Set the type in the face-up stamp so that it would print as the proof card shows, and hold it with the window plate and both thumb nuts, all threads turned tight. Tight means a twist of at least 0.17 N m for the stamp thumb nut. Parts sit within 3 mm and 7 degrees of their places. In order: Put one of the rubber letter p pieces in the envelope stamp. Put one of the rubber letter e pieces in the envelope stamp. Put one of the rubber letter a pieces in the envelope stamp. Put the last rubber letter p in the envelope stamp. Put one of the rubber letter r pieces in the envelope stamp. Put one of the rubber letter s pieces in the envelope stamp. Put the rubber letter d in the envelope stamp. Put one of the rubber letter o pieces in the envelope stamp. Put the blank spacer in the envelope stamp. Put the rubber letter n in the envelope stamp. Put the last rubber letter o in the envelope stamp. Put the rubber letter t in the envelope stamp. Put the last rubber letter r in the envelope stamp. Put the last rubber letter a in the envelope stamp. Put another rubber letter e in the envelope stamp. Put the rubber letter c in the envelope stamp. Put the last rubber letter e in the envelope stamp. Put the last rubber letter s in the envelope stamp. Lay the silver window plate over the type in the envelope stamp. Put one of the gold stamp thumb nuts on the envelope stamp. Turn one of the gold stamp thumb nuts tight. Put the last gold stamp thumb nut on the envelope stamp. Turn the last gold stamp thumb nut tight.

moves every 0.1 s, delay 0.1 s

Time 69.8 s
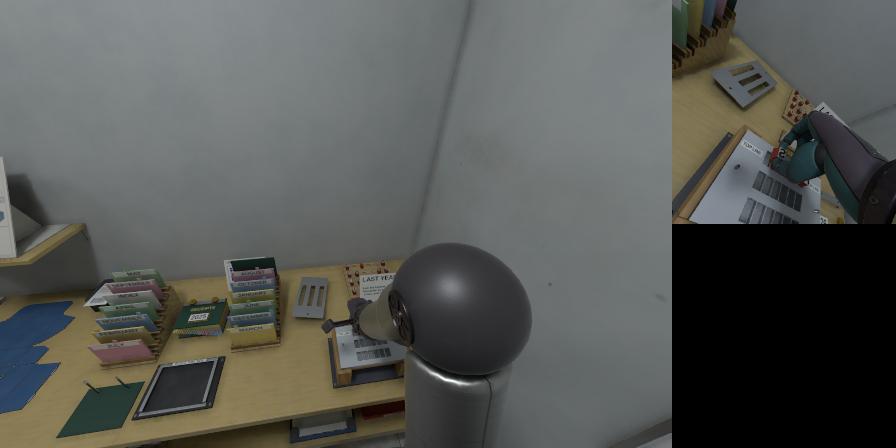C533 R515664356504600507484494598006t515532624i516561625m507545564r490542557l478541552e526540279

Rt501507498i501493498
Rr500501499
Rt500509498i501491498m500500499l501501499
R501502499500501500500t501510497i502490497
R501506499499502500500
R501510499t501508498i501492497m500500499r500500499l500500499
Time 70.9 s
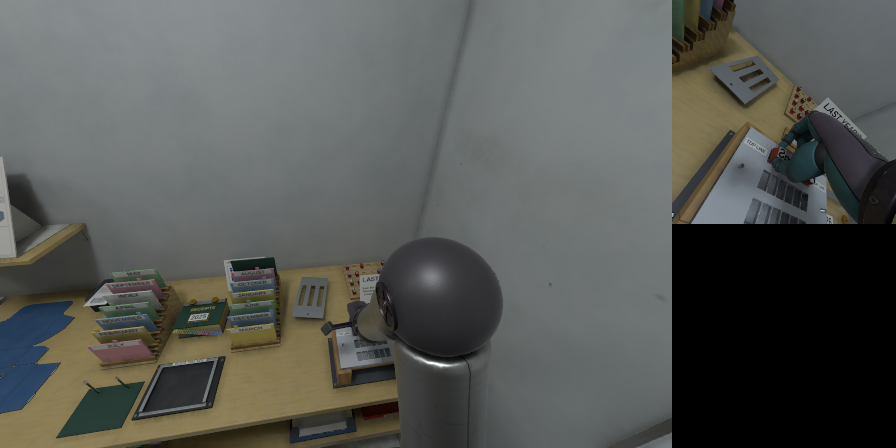C533 R515669356504600506485495599006t515532625i516561625m507545564r490543557l478542552e524542284

R501506499t500503499i500496499m500499502r500499502l501499502
R501505499m500499503r500499503
R501503499i500497499m500499503l500499502
R501502500t500503499m500500503r500499502l500499502
Rt501504499i501496499r500499502
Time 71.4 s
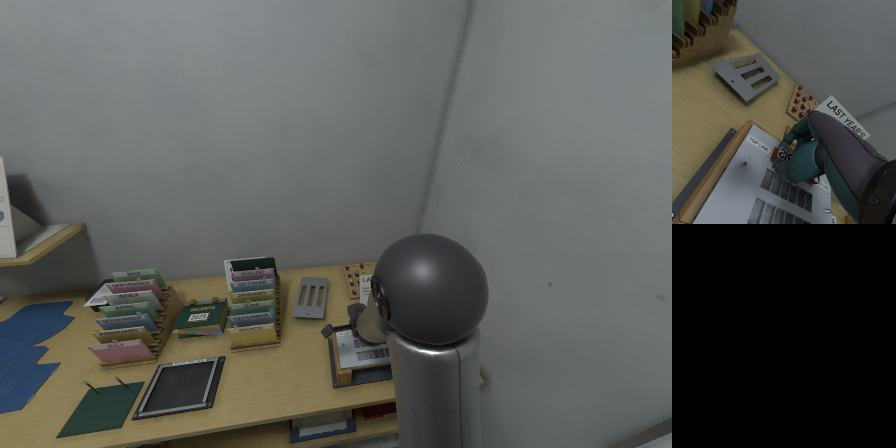C533 R515671356504600506485495599006t515532624i515562625m507543567r490542560l479540554e523542286

Rt501506498i501494498r500500501
Rt501508498i501492498m500500499r499501499l500501499
Rt501509498i501491498m500500497r500500497l501501498
Rt501512497i502488497r500500497l501501498
Rm500500497r500501497l500501498
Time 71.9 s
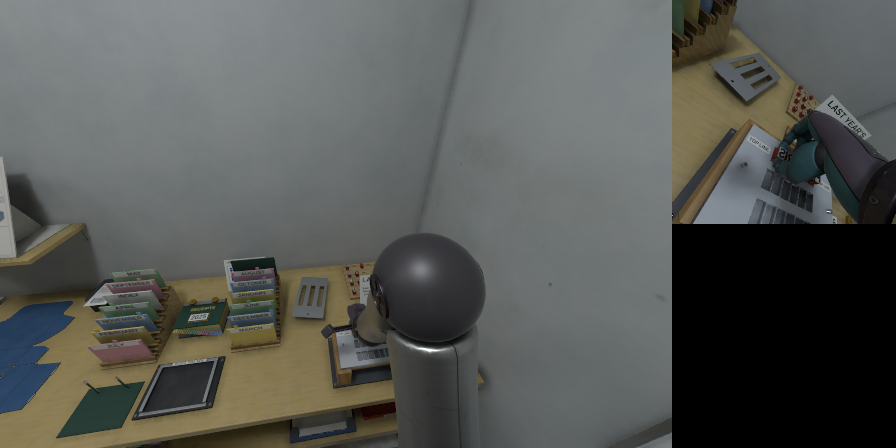C533 R515671357504600506485495599005t515532624i516561625m507544567r490541559l479541554e523542287

Rt500509497i501492497l500501498
Rt500504499i500496499m500500499r500500499l500500499
Rt501500500i499500500m500500501r500499501l500499501
Rt500498500i500502500
Rt500496500i500504500
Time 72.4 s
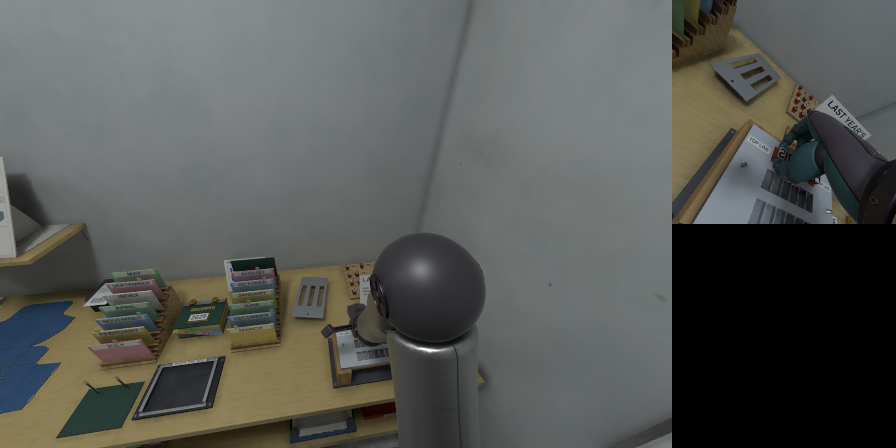C533 R515671357504600506485494599006t515531625i515562626m507544565r490541558l478541553e523542287

Rt500495500i500505500m500500502r500500502l501500502
Rt500497500m500498504r500500503l500500503
Rm500498504r500500504l500500503
Rm500499504r500500504l500500503
R501493499
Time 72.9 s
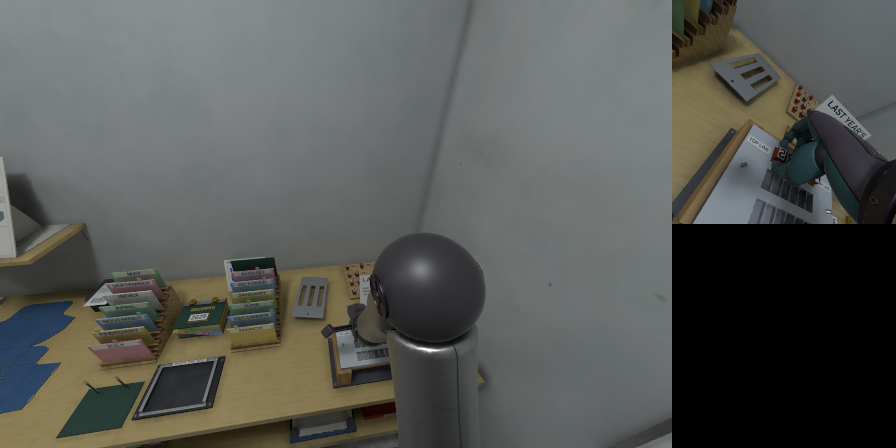C533 R515671357504600506485494599012t515527624i515567626m507542569r490541562l478540556e523542287

R501480499m499500502r500500502l500500502
R503469503500503500500m499500502r500500502
R505464510500506500500m500501502
R506464516499509500500r500499501l501499501
R507463524499512500500t500503499i500496499m500502502
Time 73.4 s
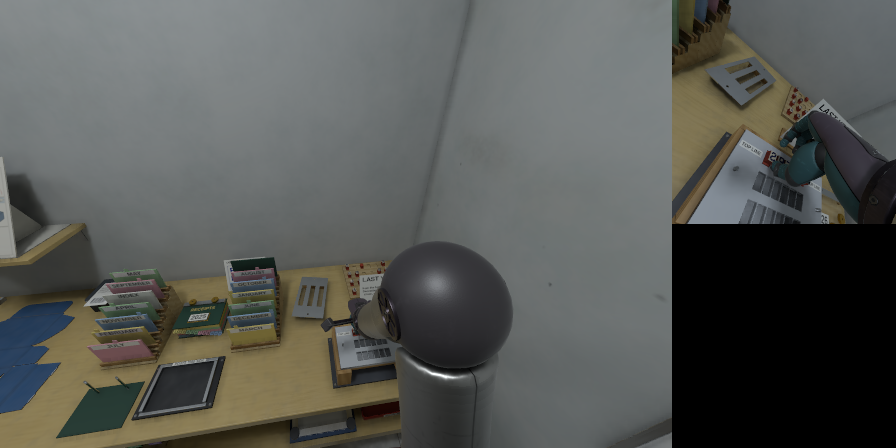C533 R516663358505600506489495599013t515527624i515567626m506542573r490541565l478540559e523540277

R509460533498517500500t501508498i501491498m500501500r500500499l501499500
R511457541499520499500t500502499i500497499m500501501r500500501l500499500
R513457547499523499500t500505499i500495499m500500499r500500499l500500499e441520501
R514461550499525498500t501509498i501492497m500500497r500500497l500500497e442526513
R514470552498525498500t501511498i502490497l501501497e444532526
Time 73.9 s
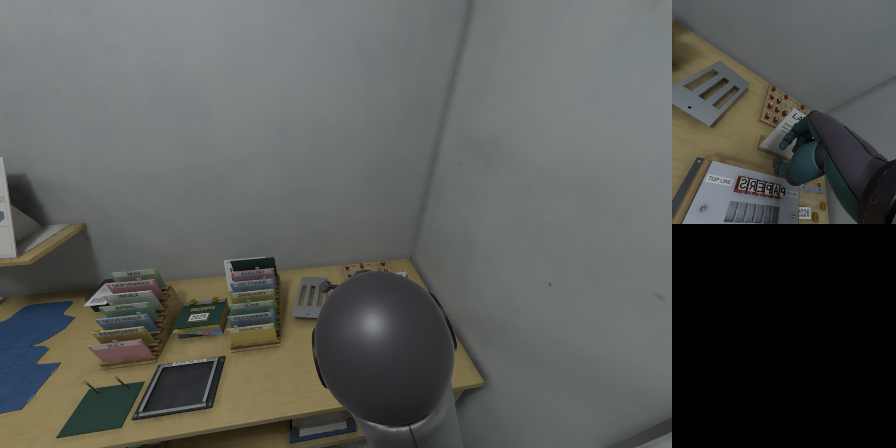C533 R520648372506600502512497599004t515533623i516560624m507544573r490540565l479539559e504545274

R513480553498526498500t500494502i499506502m500500502r500500502l500500502
R512490555498525498500m500500502r500500502l500500502
R511498556499525499500m500500502
R510507557499525499500m500500501r500500501l500500501
R509513557498525499500
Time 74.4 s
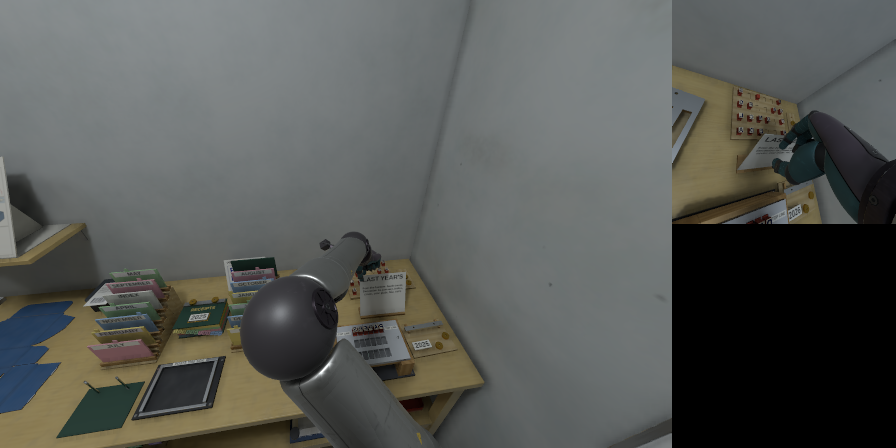C533 R524642393508600497545499589009t515529624i515564626m507543573r490540565l479539559e486562291

R508520556498525499500
R508524553498525499500
R507527548498525499500
R507529541498525499500
R506531533498525499500
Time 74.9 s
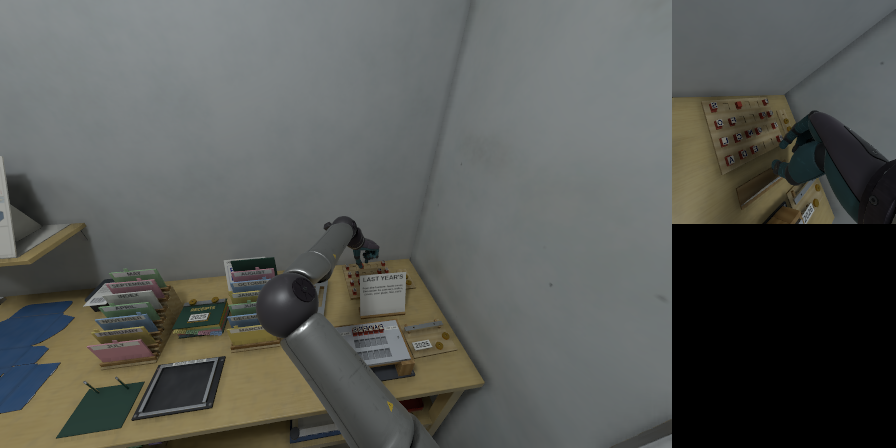C533 R526650413508599491572501570010t515529625i515564626m507543574r490540566l478539560e483585314

R506534523498525498500
R505536512498525498500
R505539501498525499500
R504541491498526499500
R503544485499524499500
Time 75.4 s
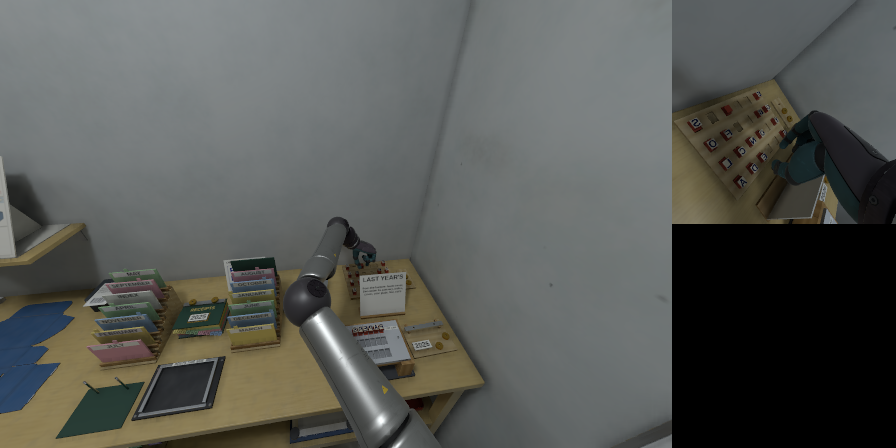C533 R528663420506599486591501542010t515529625i515564626m507543574r490540566l478539560e488602326

R502547483499521499500e501534510
R502547485499516499500e500534508
R503543490499511500500
R502534494499506500500
R501521497
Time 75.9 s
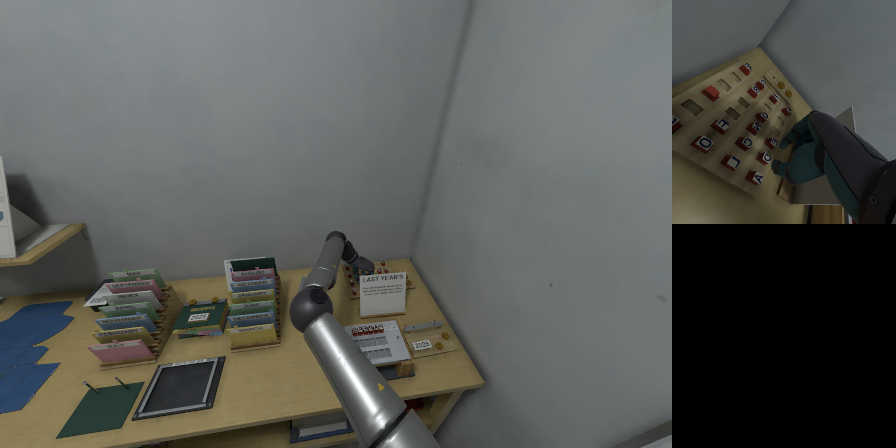C533 R528681415503599483598500519010t515529625i515564626m507543574r490540566l478539560e488614329

hold
hold
R501500499
hold
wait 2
R500503499
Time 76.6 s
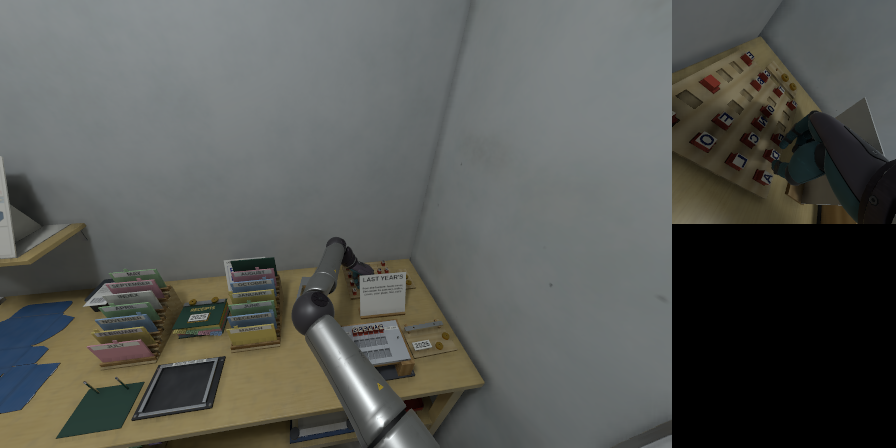C533 R528685415503598483598500518010t515529625i515564626m507543574r490540566l478539560e488615330

R500508499
R499511499
R500511499t500506500i501495500
R500508499t500506499i501495499
R501505499t499505500i500496500
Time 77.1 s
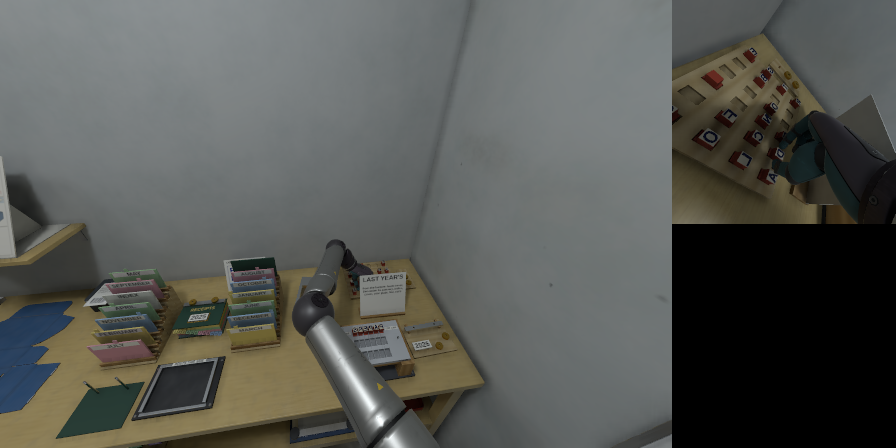C533 R528688415503598483598500518005t515533624i516561625m507543574r490540566l478539560e488617330

R501503499t500505499i500495499
Rt501509497i501490497m500500497r500500497l501500498
Rt502513495i503486495
Rt501512496i502488496m500500497r500500497l501500497
Rt501513496i502487495m500500497r500500497l501500497
Rm500500497
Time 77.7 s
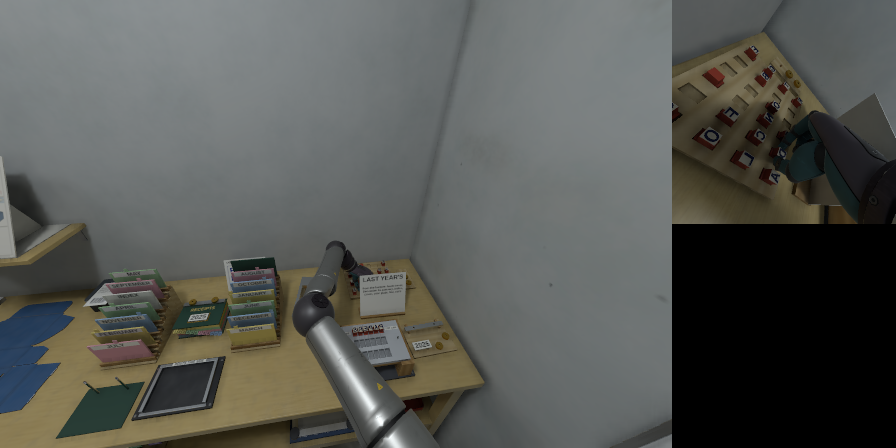C533 R528689415503598483598500518001t515535624i516559625m507544571r491540563l479539557e488617330

R501498499m500500497r500500497l500500498
R501488499m500500497r499500497l500500498
R501475499
R500460502m500500497r500501497l500501498
R500449505
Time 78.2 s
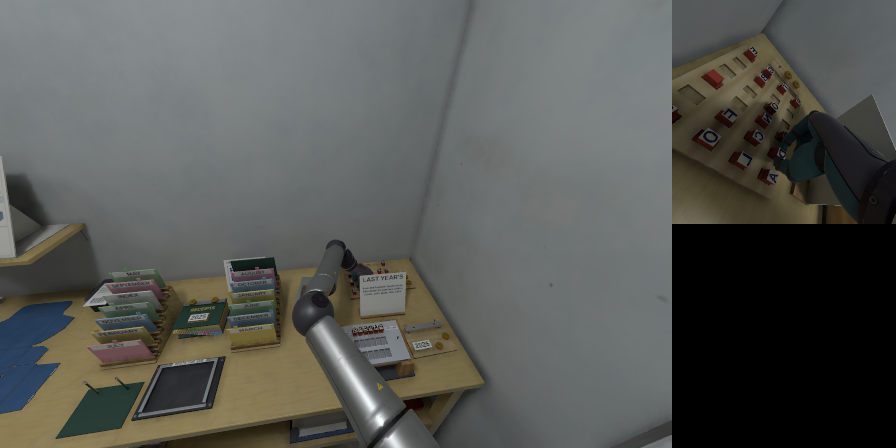C533 R528686415503598483598500518002t515534624i516558625m507544567r490540559l479539554e488614330

R499442513m500500497l500501498
R500436517
R501433510m500501498r499501499l500501499
R503432496e505471496
R505435478e487465481
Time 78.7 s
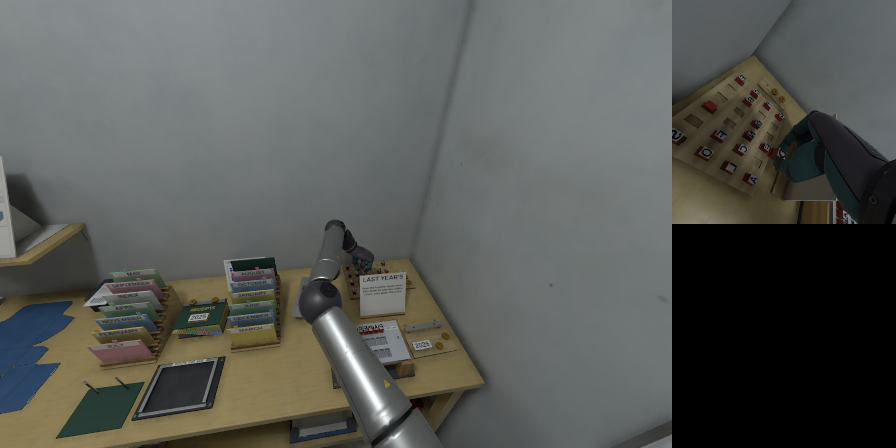C533 R527663419503598483598500518002t515534624i516558625m507544563r490541557l478541551e493605331

R506441462t502514496r500502499
R508449450500501500500
R509457442
R511468436
R511480432500501500500
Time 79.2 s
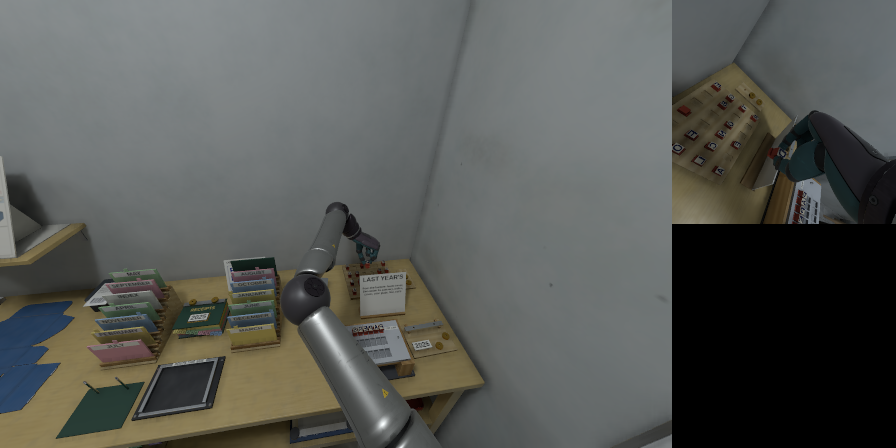C533 R530642404503599483599500517002t515535624i516559625m507545563r490543556l478541551e483588316

R512495429t501512496i502488496
R512507429499501500500e473481448
R511520431499501500500
R511528433t502511496i502488496
R510535436i502489496
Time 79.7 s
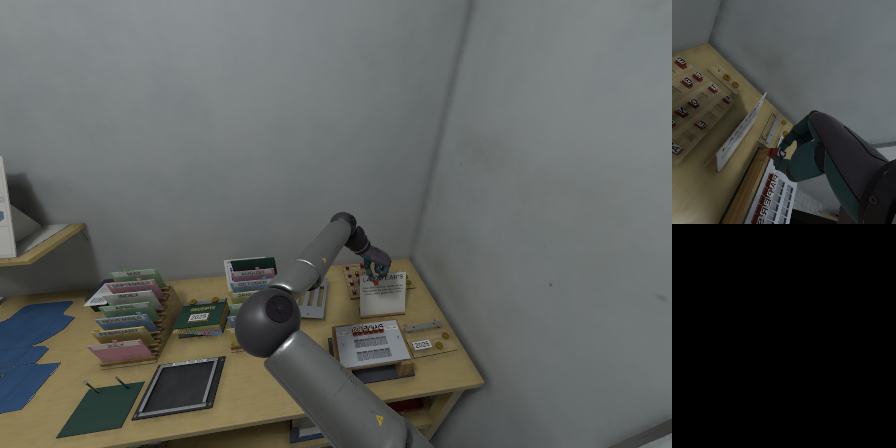C533 R534642379502599483599500516002t515535624i516559625m507545563r490543556l478541551e473580296

R510538437
R510540439t501512497i502487496
R509540443t501513496
R507538456i502487495
R505533472t501512496i502488495
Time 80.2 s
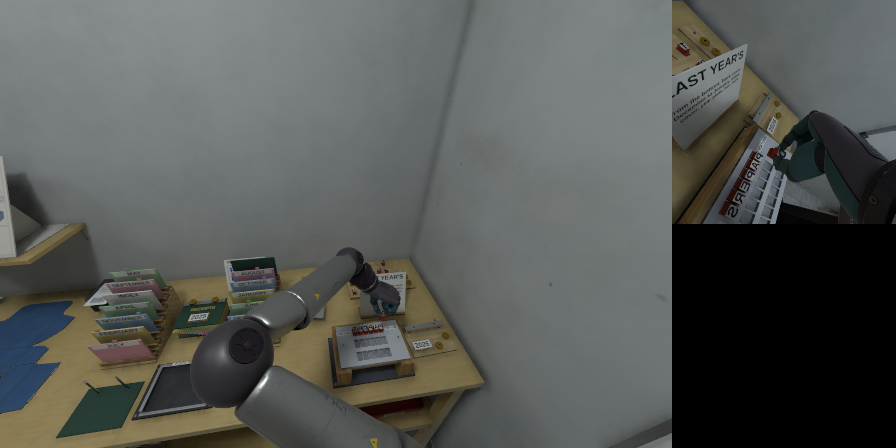C533 R538657356502599483599500516002t515535624i516559625m507545563r490543556l478541551e468579283

R503523486t501510497i502490496
R502512494
Rt501512496i502488496
Rt502513496i502487496
hold
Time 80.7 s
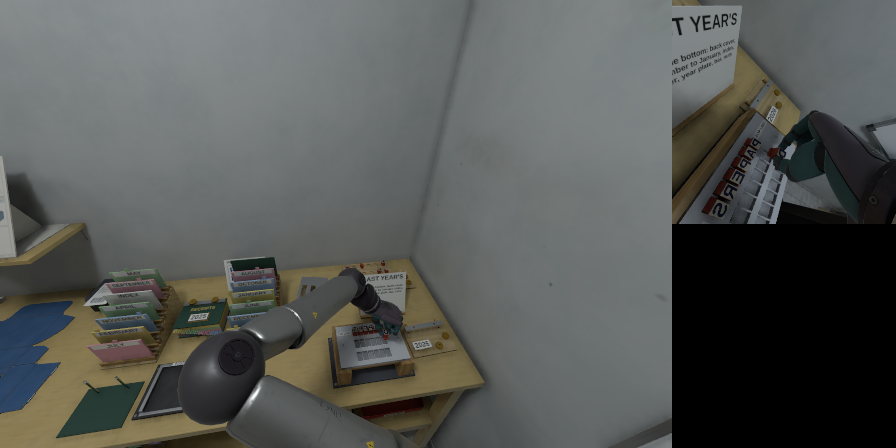C533 R539664351503598483599500516002t515535624i516559625m507545563r490543556l478541551e466580283

hold
Rt501512496
Rt501510497i501489496
Rt501509497i501490496
Rt501508498i501491497
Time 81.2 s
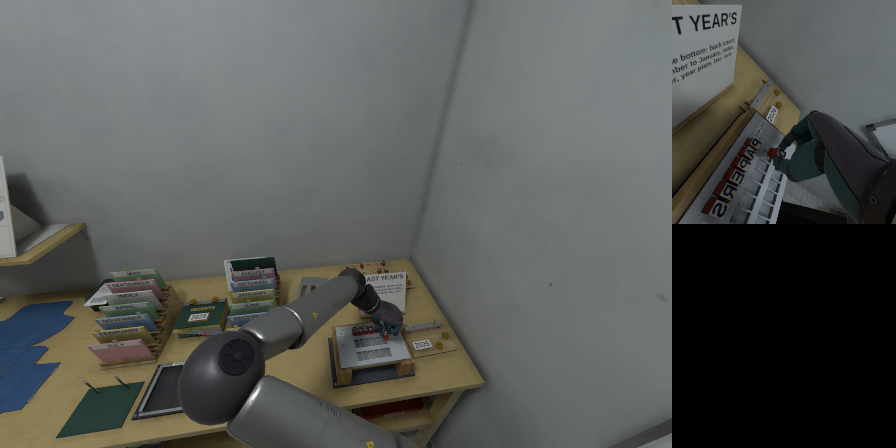C533 R539664351503598483599500516002t515535624i516559625m507545563r490543556l478541551e466580283

hold
Rt501511497i502489497
R501500499i502489496
R501504499
R501508499500499499500t501509497i501491497e495508501
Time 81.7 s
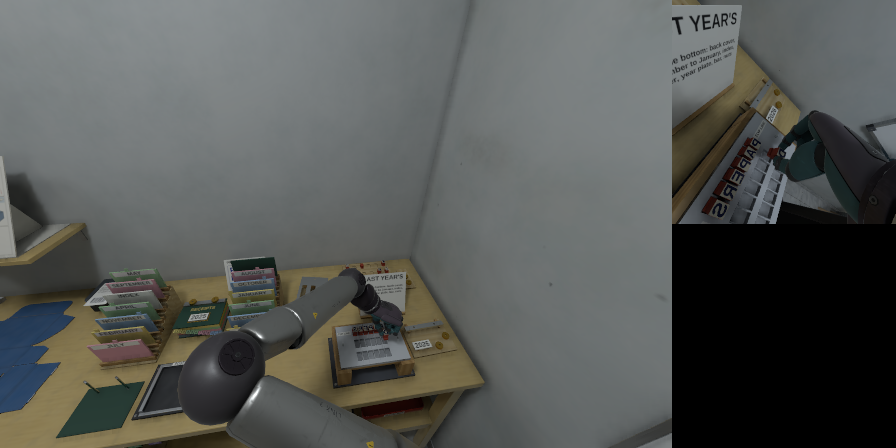C533 R539664351503598483599500516002t515535624i516559625m507545563r490543556l478541551e466581283

R502511498t501508498e494509501
R501511499t501509497
R501510499501499500500
R501508499
R501507499
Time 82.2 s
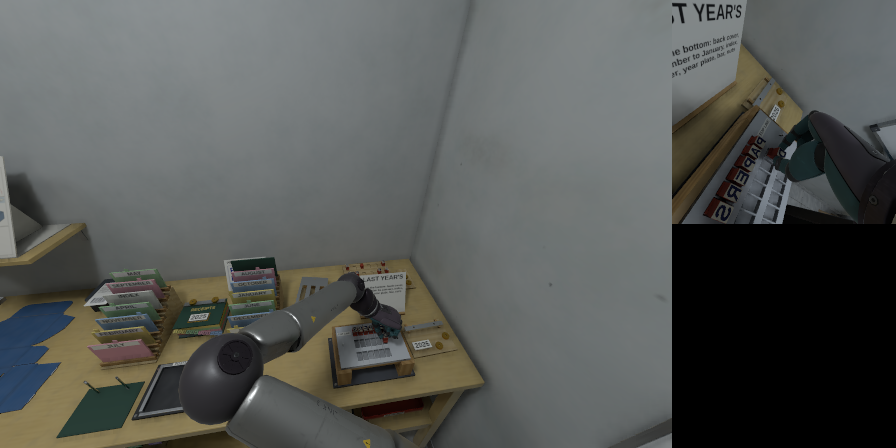C533 R539669351504598483599499517002t515535624i516559625m507545563r490543556l478541551e465583284

R501506499i502490497
R501506499t501510497i502489496
R501505499
hold
Rt501511497
